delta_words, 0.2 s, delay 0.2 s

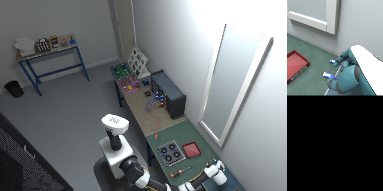R 435 1403 632, -28 84 45, 82 -3 57, 21, tips 15 22 124, 15 71 126, 6 44 74, -10 40 66, -21 39 60. Base. Camera 1564, -5 70 71, 100 6 0

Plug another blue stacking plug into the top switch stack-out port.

R right 38 down 80 away 18 tipaway 0 close 1t500501501i500500500m500500500r500500500l500500500 B500500500
